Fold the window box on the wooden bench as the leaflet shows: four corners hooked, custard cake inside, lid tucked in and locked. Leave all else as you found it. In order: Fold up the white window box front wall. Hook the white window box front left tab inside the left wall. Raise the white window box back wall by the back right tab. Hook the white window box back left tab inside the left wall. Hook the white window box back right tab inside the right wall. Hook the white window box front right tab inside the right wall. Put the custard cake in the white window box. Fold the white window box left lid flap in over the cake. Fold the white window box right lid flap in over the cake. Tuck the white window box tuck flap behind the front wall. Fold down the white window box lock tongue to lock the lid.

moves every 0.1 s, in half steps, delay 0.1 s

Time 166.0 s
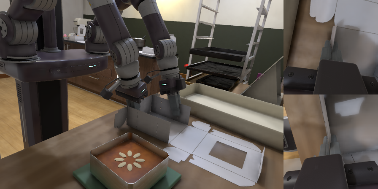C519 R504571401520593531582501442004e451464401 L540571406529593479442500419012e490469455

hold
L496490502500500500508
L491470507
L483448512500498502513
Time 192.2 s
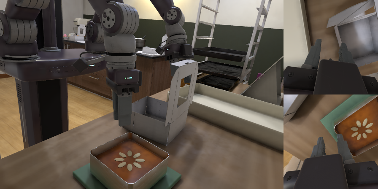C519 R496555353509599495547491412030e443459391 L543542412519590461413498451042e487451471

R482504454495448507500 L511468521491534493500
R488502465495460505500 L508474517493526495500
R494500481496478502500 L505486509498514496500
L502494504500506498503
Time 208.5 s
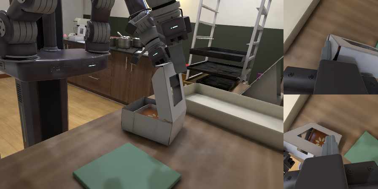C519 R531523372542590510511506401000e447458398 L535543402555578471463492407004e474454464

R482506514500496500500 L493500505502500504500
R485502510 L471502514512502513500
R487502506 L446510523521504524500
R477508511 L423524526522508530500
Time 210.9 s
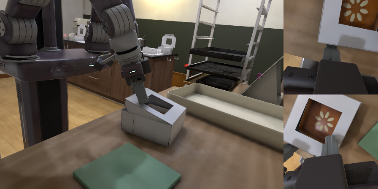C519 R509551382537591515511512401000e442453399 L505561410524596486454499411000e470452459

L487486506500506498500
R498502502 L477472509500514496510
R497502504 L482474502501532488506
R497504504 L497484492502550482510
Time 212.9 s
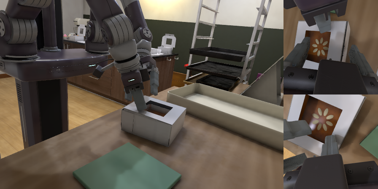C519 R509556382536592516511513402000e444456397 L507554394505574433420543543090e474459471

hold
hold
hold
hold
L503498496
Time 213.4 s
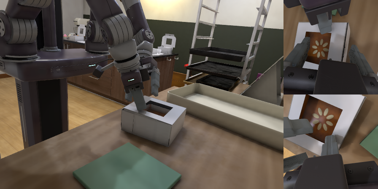C519 R509556382536592516511513402000e444456398 L507554394503573432420542542090e475461471

L505496491
L507498491500500502500
L507502495502500504500
L508504497503500508500
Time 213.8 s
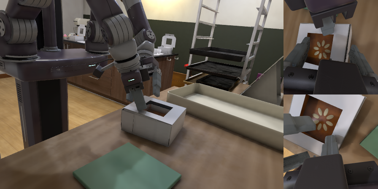C519 R509556382536592516511513402000e444456398 L508554392503573432419542542090e476461469

L506506499505500511500
L506508499508500513500
L504510498508500515500
L504510498508500515500
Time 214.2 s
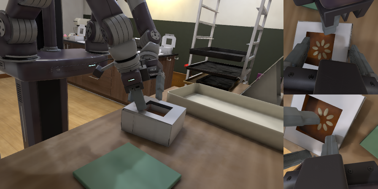C519 R509556382536592516511513401000e444456398 L509555392497576435416533544091e480461466

L502510500508500513500
L502506502503500508500
hold
L500502502500500500500
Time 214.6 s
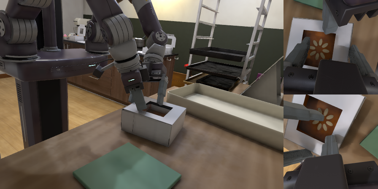C519 R509556382536592516511513402000e444456398 L510557391489579439414522545090e484462463

hold
hold
R498500502 L500504500505500505500
R498502502 L500508500507500511500
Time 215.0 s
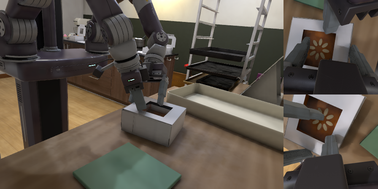C519 R509556382536592516511513402000e444456397 L510557391488579439413522545091e485462463

R500502500 L502508500505500511500
R500502500 L502506500505500507500
hold
R498496502 L496500502
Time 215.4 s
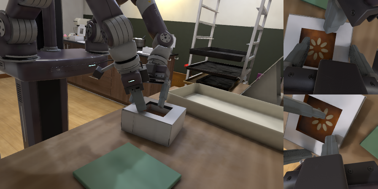C519 R509557382536592516511513402000e444456397 L511558391481580444412512546091e488464461

R494486501 L489488507495500491500
R490474499 L482474514490502483500
R482462498 L478460531490500481500
R472460501500500500519 L475454545492500483500
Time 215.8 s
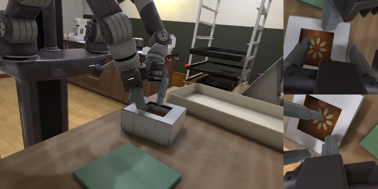C519 R508554382536592516511513401000e443454398 L509556392485579441413518546090e484461464

R466462504 L478452551495500489500
R463466507500500500540 L480454551
R467472506502500500540 L484462546
R474480505502500500538 L488472536500502500500
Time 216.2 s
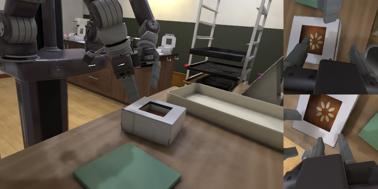C519 R501546382536592516511513401042e436448400 L504546403493578437415528544090e476451474

R486490502 L494484519
R494496501 L497494506
hold
hold
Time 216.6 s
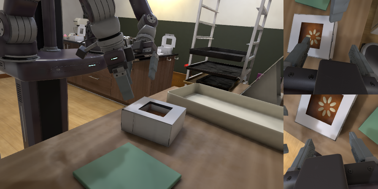C519 R498544382537591517511514402080e432446401 L503542408492578437415528545090e473448479

hold
hold
hold
hold
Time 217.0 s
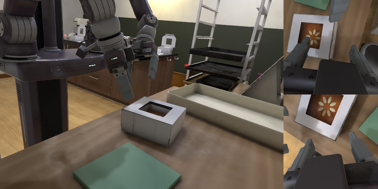C519 R498544382537592517511514402080e432446401 L503542408492578437415528545090e473448479

hold
hold
hold
hold
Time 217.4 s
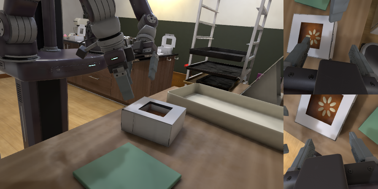C519 R498544382537592517511514402080e432446401 L503542408492578438415528545090e473448479

done
